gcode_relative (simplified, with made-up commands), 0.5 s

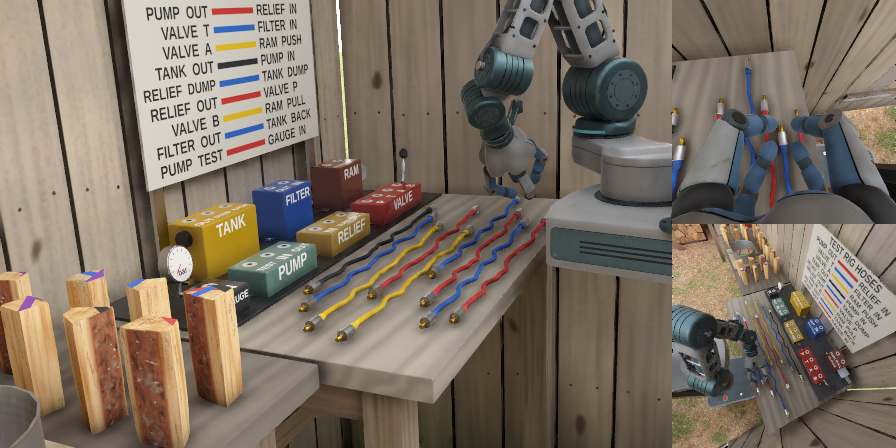R 346 -139 96, 4 -69 -72, -73 47 -49, 33, tips 0 -26 157, 26 0 157, 0 26 158, -26 0 158. Base. Camera -335 1281 445, 62 -74 -26, -78 -63 -7

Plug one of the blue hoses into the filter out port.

G91 G1 X-0.1 Y-0.5 Z-24.6 A-3.9 B-0.3 C6.2 S32.7
